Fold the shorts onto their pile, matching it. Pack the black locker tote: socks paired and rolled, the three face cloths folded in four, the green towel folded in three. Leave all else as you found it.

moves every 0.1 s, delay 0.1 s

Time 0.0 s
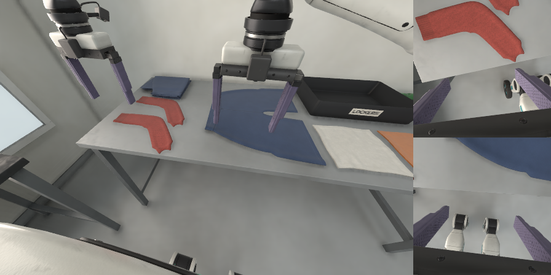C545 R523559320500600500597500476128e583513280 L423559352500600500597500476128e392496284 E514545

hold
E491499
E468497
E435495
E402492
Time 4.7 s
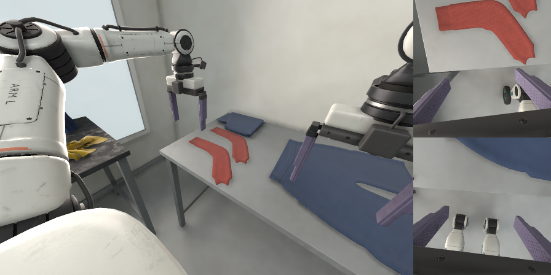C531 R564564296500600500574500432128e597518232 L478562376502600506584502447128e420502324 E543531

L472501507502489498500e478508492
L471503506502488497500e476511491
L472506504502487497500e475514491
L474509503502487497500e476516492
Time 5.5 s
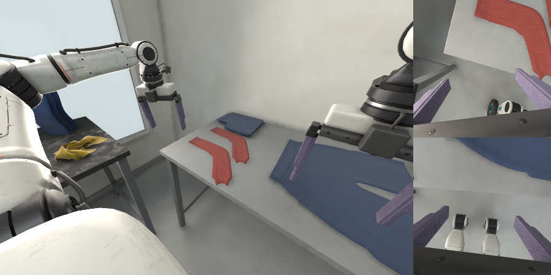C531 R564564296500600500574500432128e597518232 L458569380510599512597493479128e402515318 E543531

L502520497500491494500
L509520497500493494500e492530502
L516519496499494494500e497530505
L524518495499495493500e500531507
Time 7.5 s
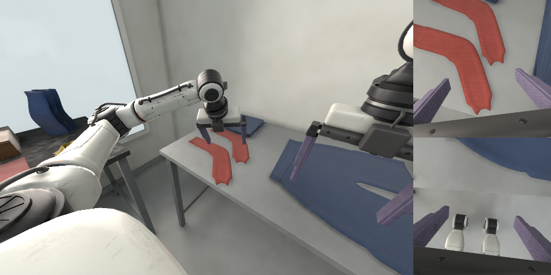C531 R564563296500600500574500432128e597518232 L520576368524586545596487475128e433543341 E543531

L509491501509500504500e515487503
L508492502508500503500e512489502
L506491502507501503500e511489501
L504492502506500503500e508491501
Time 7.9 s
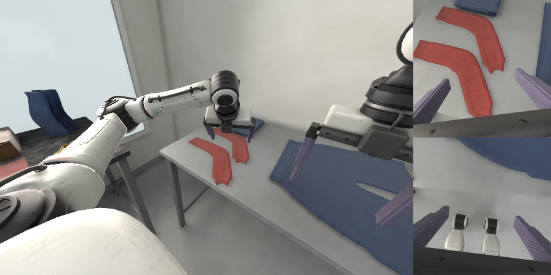C531 R564564296500600500574500432128e597518232 L523573369519582554596495474128e438539342 E543531

L503494501505500502500e507492500
L502497500503500501500
L502498500
L501499500
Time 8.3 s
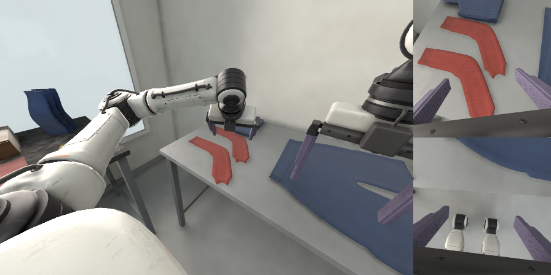C531 R564563296500600500574500432128e597518232 L524570369517579559596499474128e441535342 E543531

hold
hold
E494502
E473507
E441514
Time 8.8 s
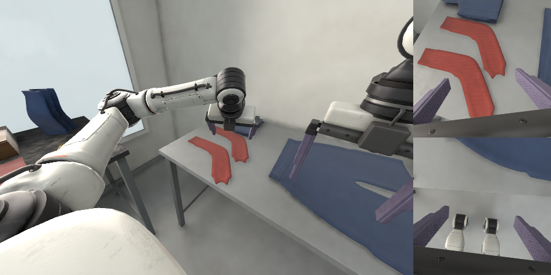C532 R561563298500600500576500435128e596518236 L520570370515579560597499477128e437535340 E541532

E408522
E384527
E374530
E380528
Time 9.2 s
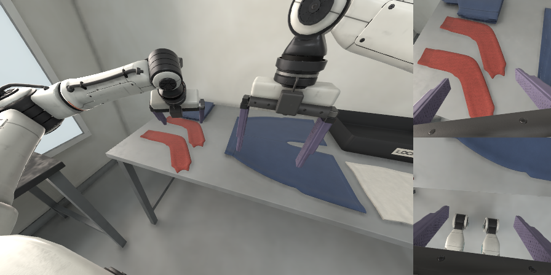C537 R531561316500600500595500468128e587516272 L466568368492579561599499515128e401533309 E519537

E401523
E435515
hold
hold
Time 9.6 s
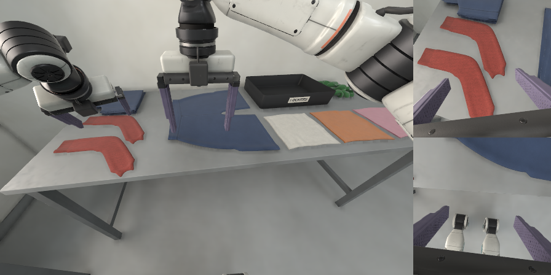C543 R493559322500600500600500509128e562514304 L412566342468579552584499554128e376531263 E495543

hold
hold
hold
hold
R503501502501500500500e505497500 L502501502500501500500
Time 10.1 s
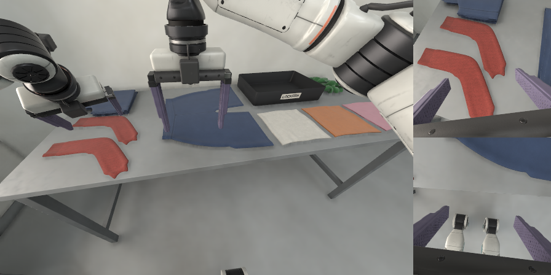C543 R491559322500600500599500511128e561514305 L411566341467579552584499555128e376531261 E494543

R507503504502500500493e512493498 L506502504500502500492
R514505507504499501500e519493497 L511505506500502500500
R519506509506499501486e526493495 L514507509501503500483
R525508512508499502500e531497495 L519508512501504500500
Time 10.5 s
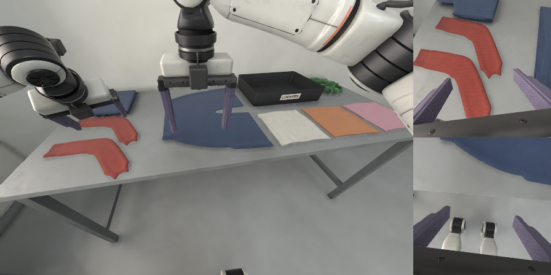C543 R497562325499600506599500511114e569512304 L415569344469579553585499552111e378532264 E494543

R529510515509499502491e535503495 L523510514500505500489
R533512518510499502500e538507493 L525512516500506501500
R536514519511499501489 L527513517501507501488
R539515519511499501500 L529514518501507500500
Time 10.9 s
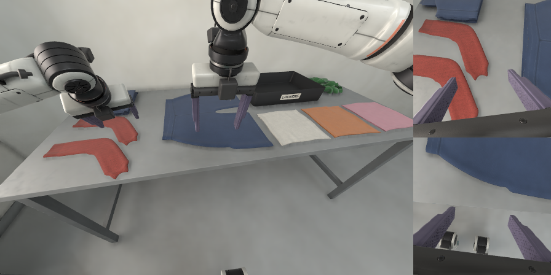C543 R511567333496598522599501513094e586514301 L426574351473578556590499544088e383533271 E494543

R541516520512499502490 L530514518501507500490
R542517521513499502500 L529516518501507500500
R541518522512499501491 L529516518501507500490
R540518521512498501500 L528516517501507500500
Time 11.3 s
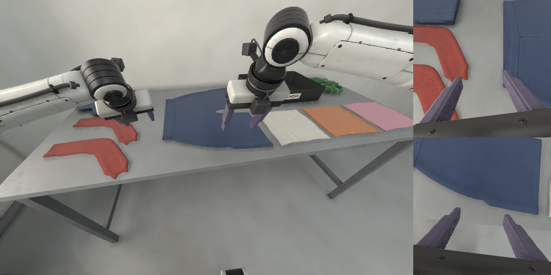C543 R530575342493592539599501515075e605523293 L439581359479578559594499535068e391537278 E494543

R540519520512498501492e537517472 L526516516501507500493
R538519519511499501500 L524516515501506500500
R534518518510500501494 L521516513501505500497
R530519516509500501500 L516515510501504500500
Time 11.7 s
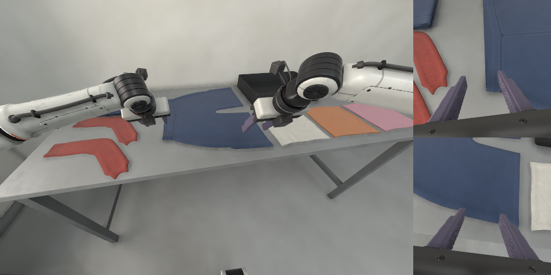C543 R546583351490583554598500517061e620531281 L450588366484577562597499526058e398541283 E494543

R527518515508499501497 L512514507501503500500
R521518512506499501500 L510514505501503500500
R516517509504500500500 L507516504500502500500
R512518507 L506517504500502500500e504505502
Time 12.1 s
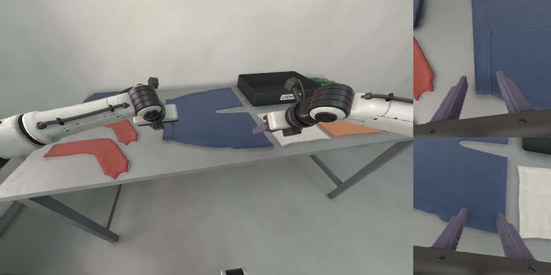C543 R555590356488578561598500519058e625535274 L454594368486576563597499522058e400544285 E494543

R509520506501500500500 L505519503500502500497e504505502
R507522505501500501500 L505518503500502500500
R506522504501501501497 L505518502
R506522503 L504515502500501500500
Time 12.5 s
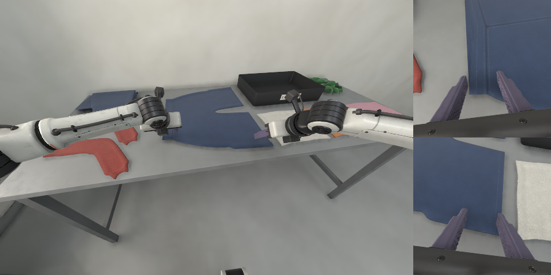C543 R559601359488577563598500518058e627539272 L456603370488577563598500520055e402547286 E494543

R505520503501500500500 L503514502500501500500
R503514502e500502500 L502510501
R502509501e499500501 L501506500
R501504501e499500501 L500503500
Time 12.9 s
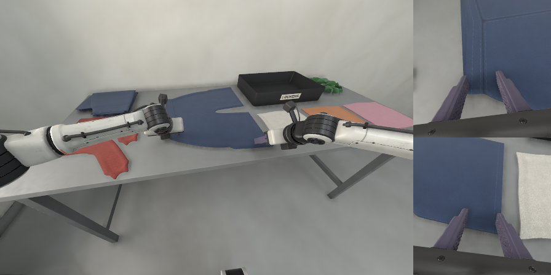C543 R561607360488576563598500518055e627541271 L457607371488577563598500519055e403550286 E494543

hold
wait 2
R499501500 L501501500
R499502500 L501502501
R500504500 L501504501
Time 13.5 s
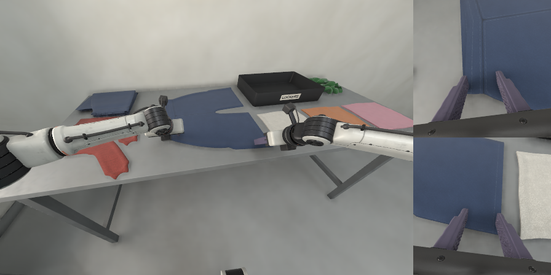C543 R561608360488576563598500518055e627542272 L457608371488577563598500519055e404550286 E494543

R500505500 L501505500
R500505500 L502504500
L502504500
R500503500
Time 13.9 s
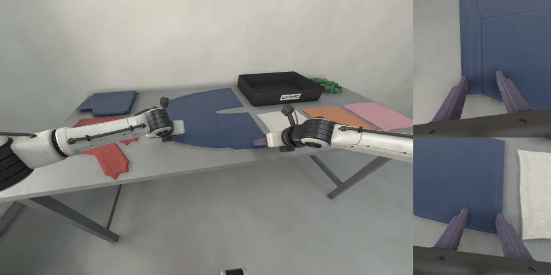C543 R561610360488576564598500518055e627542272 L458610371488576564598500519055e404551286 E494543

hold
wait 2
R500503500499500500490 L501503500499501500490
R500502500499500500490 L501502500499501500490
R500502500499500500490 L501502500500500499490
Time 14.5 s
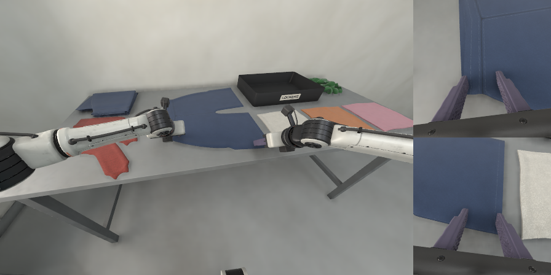C543 R561610360488576564598500518055e627542272 L458610371488576564598501518055e405551287 E494543

L500502500500500499494
R500502500500500500496
hold
hold
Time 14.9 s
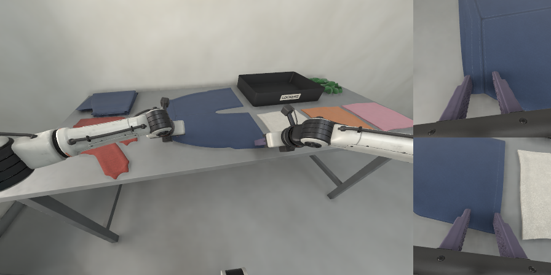C543 R561610360488576564598500518045e627542272 L458610371488576564598500518041e404551286 E494543

hold
hold
R500502499499500500492 L500502500499500500494
hold
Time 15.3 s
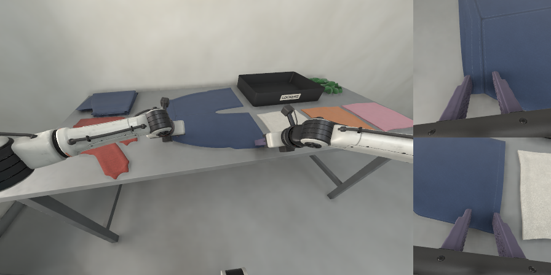C543 R561610360488576564598500518035e627542272 L458610371488576564598500518041e404551286 E494543

R501502500499500500503
hold
hold
R501502500500500500490 L500502500500500500494
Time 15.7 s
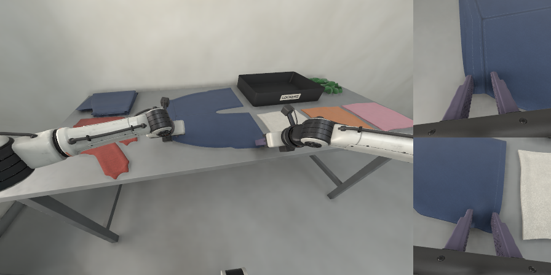C543 R561610360488576563598500518037e627542272 L458610371488576563598500518035e404551286 E494543

R501502500500500500490
R500502499499500500490
hold
hold
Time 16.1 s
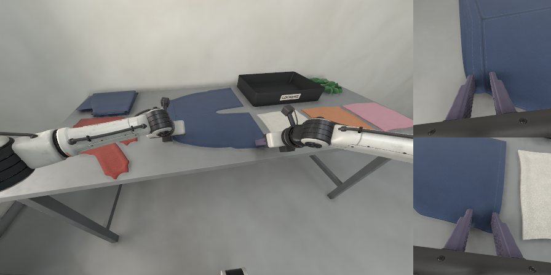C543 R561610360488576564598500519030e627542272 L458610371488576564598500518029e404551286 E494543

R501503500500500500503
R501503500500500500496 L500502500499500499493
hold
hold
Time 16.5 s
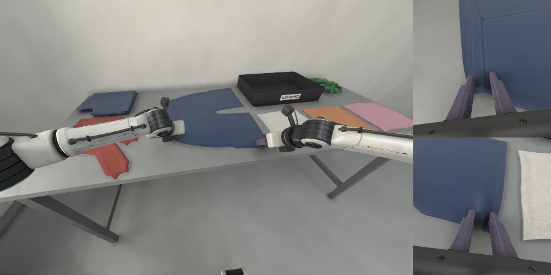C543 R561610360487576564598500519031e627542272 L458610371489576563598500518029e404551286 E494543

hold
hold
hold
R502502500499501499492 L499502499500500500494
hold
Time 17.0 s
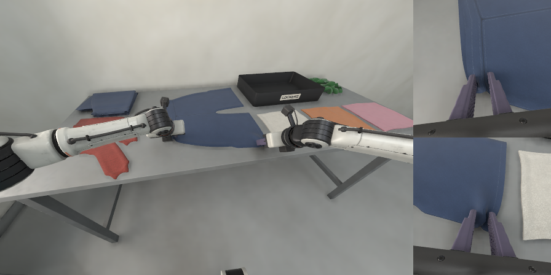C543 R560610360487576564598500519017e627542272 L459610371489576564598499518018e404551286 E494543

L498503500
L498503500499499501500
R501503499499500500495 L498502500499499501493
hold
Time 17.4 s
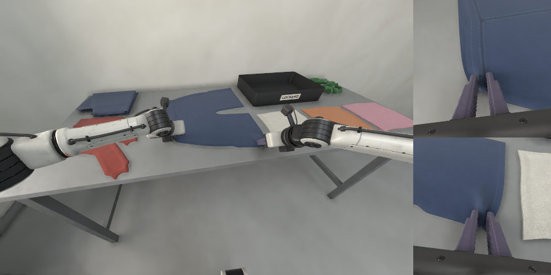C543 R560610360488576564598500518017e627542272 L459610371489576564598499518017e404551286 E494543

hold
hold
R502502500500500499494 L498503500500500500494
R502502500500500499494 L498503500500500501494
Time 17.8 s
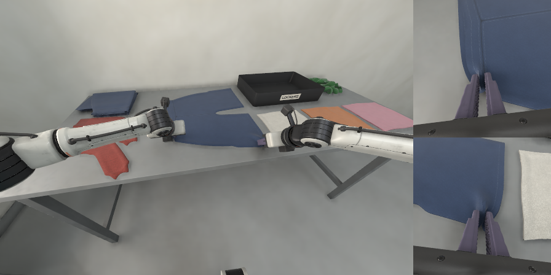C543 R560610360487576564598500519005e627542272 L459610371489576564598499518010e404551286 E494543

L497502500499499501495
R503503500499501500500 L497502500499499501495
L497503500499500501495
hold
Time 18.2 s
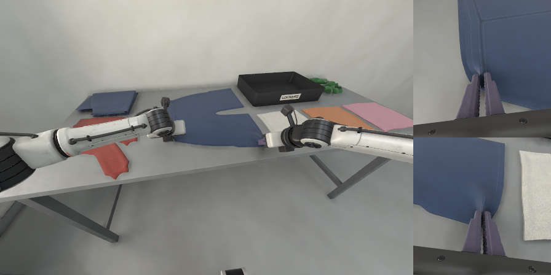C543 R560610360487576564598501519005e627542272 L459610371489576564598500518009e405551286 E494543

hold
L496502500500499500500
hold
hold
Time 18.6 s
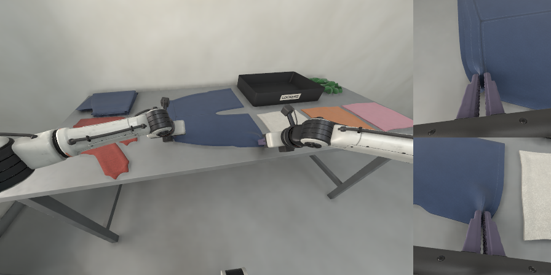C543 R560610360487576564598501519005e627542272 L459610371489576564598499518009e404551286 E494543

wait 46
R502500499 L498501500
R501498498 L499498500
R500494498499501499500 L500494499499500501500
R500491498 L501491499498500501500
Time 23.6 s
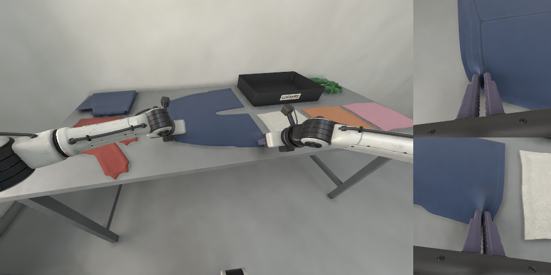C543 R560609359488576563598501518005e627542272 L459609370489577563598499518009e404551286 E494543

R499489498499500499500 L501490499
R500490497498500499500 L501491498499499500500
R500491496498500499500 L501493497499500500500
R501491496498500499500 L501494496498500500500
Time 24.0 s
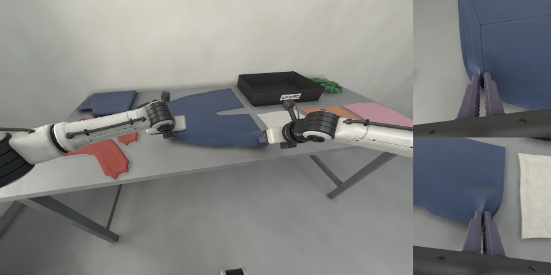C543 R559605358488578562598500518005e627541272 L460605370489578562598500518009e405549287 E494543

R502491494497500499500 L501494493497500500500
R502491491497500499500 L502494491496500499500
R502491489496500499500 L501494489496500499500e498493500
R502491488495500499500 L501494487496500500500e498493500
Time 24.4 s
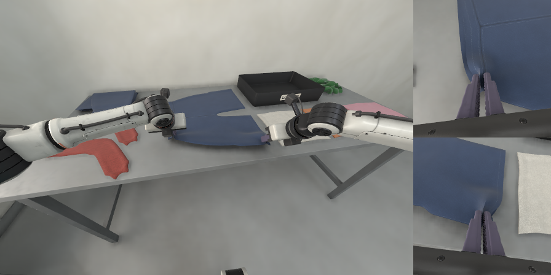C543 R560600354489581558598500519005e627539271 L461602366490581558598500518009e405547287 E494543

R503490486495500499500 L502495485495500500500e497494499
R503491484495500499500 L503494484494500499500
R503491483494500499500 L503494482494500499500
R504491483493500499500 L503496481493500499500
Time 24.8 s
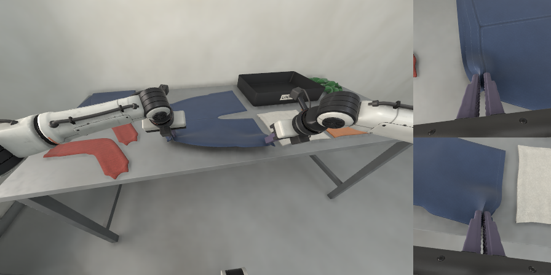C543 R561596349490585552598500519005e628537269 L462600360491585552598500518009e404545287 E494543

R504490482493500498500e501491497 L503496480493500499500
R504491480493500498500 L503495480493500499500
R504491480493500499500 L503495479493500499500
R504491480493501499500 L504495479493500499500
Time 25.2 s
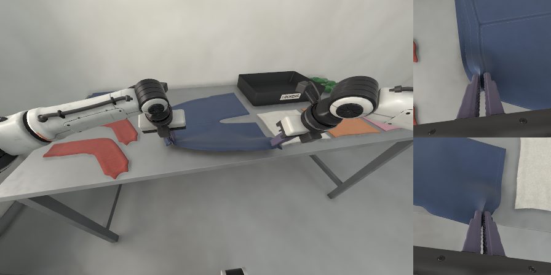C543 R563592340492590543598500519005e629534268 L464597351492590543598500518009e403543287 E494543

R504491480492500498500 L504495478493500499500
R504491480492500498500 L503496478492500499500e499493500
R504492479493500498500 L503496479492500499500
R504492479493500498500 L504496479493500499500
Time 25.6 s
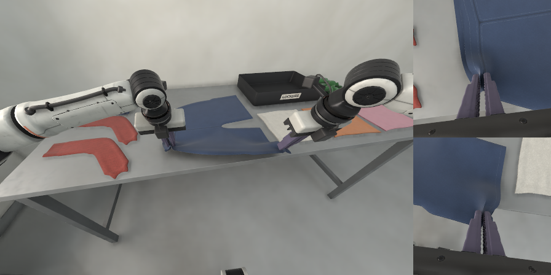C543 R564587330494595532598500518005e630532266 L466594340494595531598500518009e402540286 E494543

R504492481493500499500 L504496479493500499500
R504493482493500499500 L503497480493500499500
R503493482494500499500 L503497481494500499500
R503494483494500498500e500495500 L503497482494500499500
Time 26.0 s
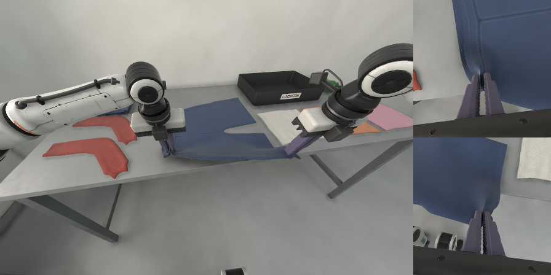C543 R566583322495597522598501519005e630531265 L467593331496597522598500518009e402539286 E494543

R503495484494500498500e500494500 L503497483494500499500
R503495485494500499500 L503498484495500499500
R503495487495500499500 L502499486495500500500
R502496489496500499500 L501498488496500500500
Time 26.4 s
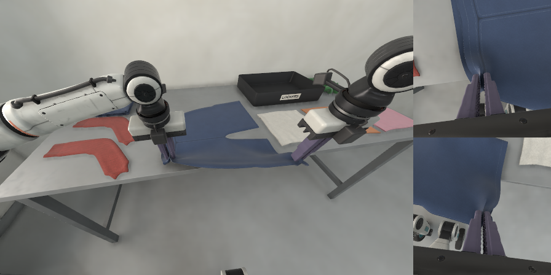C543 R567582315497599515598500518005e630530264 L469593324497599514598500519009e402540286 E494543

R502497490496500499500 L502498490497501499500
R501497492 L501498491497501500500
R501498495498500499500 L500499494498500500500
R501499497 L501500497
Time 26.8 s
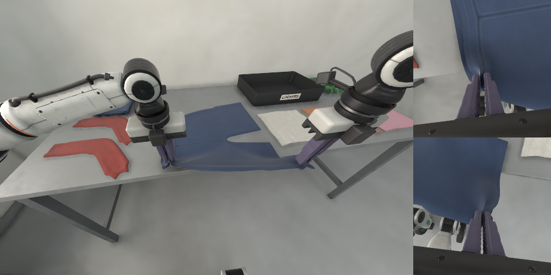C543 R568581312498599510598500518005e630530264 L469592321498599511598500518009e402540286 E494543

L500500499499500500500
hold
hold
L500500500
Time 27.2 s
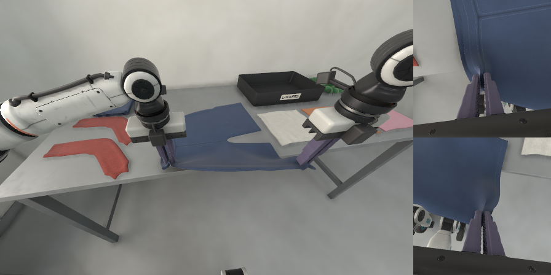C543 R568581311498599510598500518005e630530264 L469592320498600510598500518009e402540286 E494543

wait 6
R500497502
R499494505 L500499500
R498490510499500500500
R498486515 L499498501499500500500
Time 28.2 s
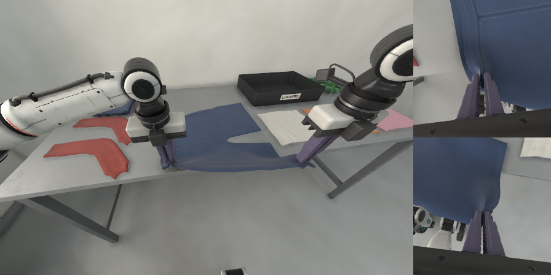C543 R567578314498600509598500518005e629529267 L469592320498600510598500518009e403540286 E494543

R497482518499500500500 L499497501
R497480520 L500497501499500499500
R496478522499500499500 L500497501498500499500
R496477523499500499500e484484518 L499497501498500500500
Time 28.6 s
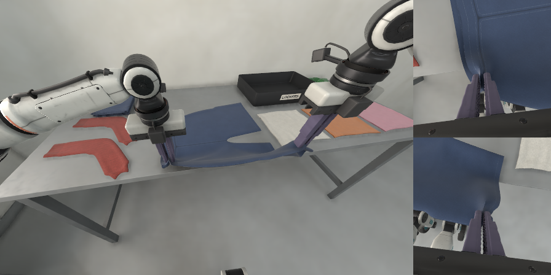C543 R566570323498600507598500518005e624525274 L469591321499600507598500518009e403539287 E494543

R496478523499500499500 L500497501
R497479521e492493509 L500497501499500500500e500492500
R497482519499500500500e486491514 L499497501e499489499
R498485517 L499497501499500500500e499490499
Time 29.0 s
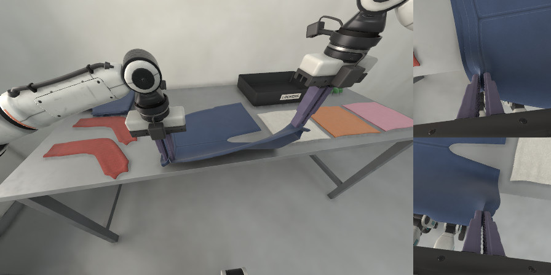C543 R564560332498600505598501518005e617519281 L469589321499600506598500518009e403537287 E494543

R498489512
R499492507
R500495504
hold
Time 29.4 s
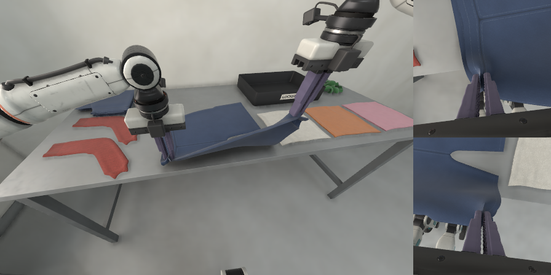C543 R563556336498600505598501518005e614517283 L469588321499600505598500518009e403535287 E494543

L499500500
hold
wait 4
B504500500
B513500501
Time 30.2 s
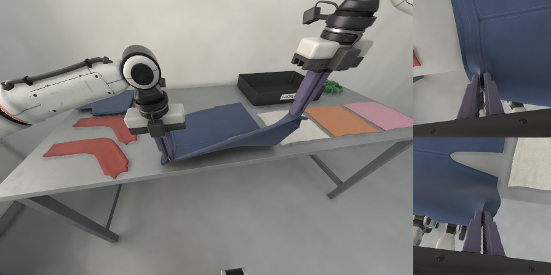C543 R563556336498600505598501518005e614517284 L469588322499600506598500518009e403535287 E494543

L499501501499500500500 B526500502
B538500503
B548500504
B555500505
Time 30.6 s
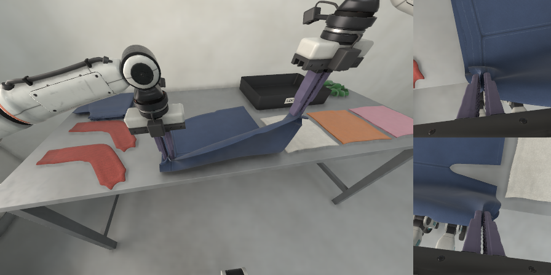C543 R563556336498600505598501518005e614517284 L469588322499600505598500519009e403535287 E494543

B560500505
B562501505
B561501505
B556500504
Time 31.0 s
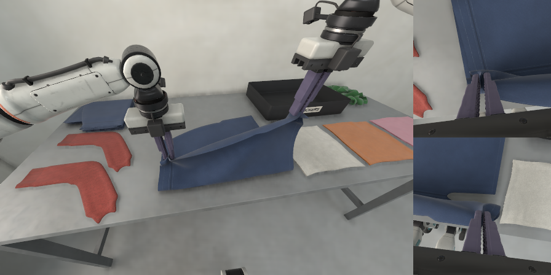C543 R563556336498600505598501518005e614517280 L469588321499600505598500519009e404535283 E494543

B550500504
B541500503
B530500502
B517500501
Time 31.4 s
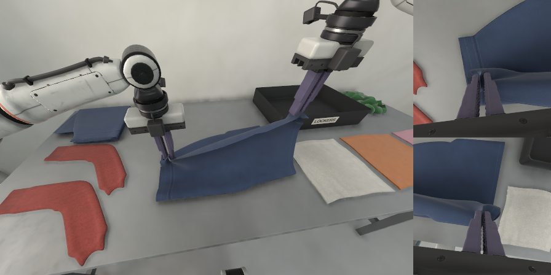C543 R563556336499600505598501518005e614517283 L469588321499600504598500519009e403535286 E494543

R501499498 L500499498
hold
hold
hold
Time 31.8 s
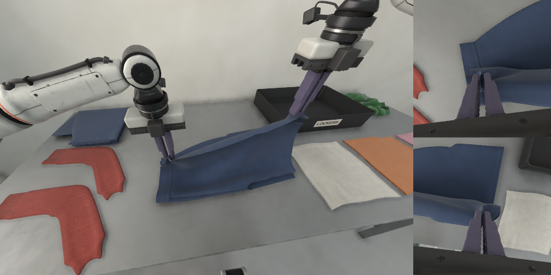C543 R563556336499600505598501518005e614517284 L469588321499600505598500519009e403535287 E494543

hold
hold
R500500500 L500500500
R500500500
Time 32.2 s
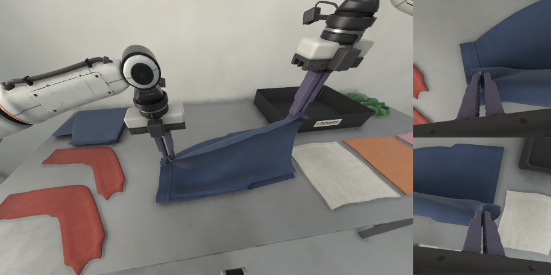C543 R563556336498600505598501518005e614517283 L469588321499600505598500519009e403535287 E494543

hold
hold
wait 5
R500502502
R500505505 L499502501499500500500
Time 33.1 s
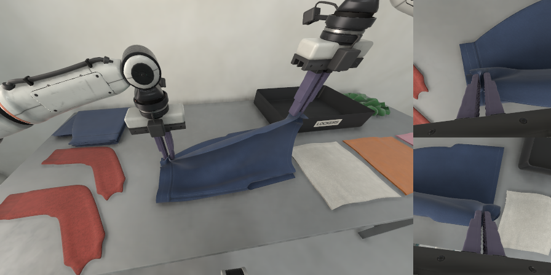C543 R563556336499600505598500518005e614517284 L469588321499600505598500519009e403535287 E494543

R499509509499501500500 L499503502498500500500
R499512512 L500504502497500500500
R498516515499501499500 L500506503497501499500
R498519518 L499507504496501499500
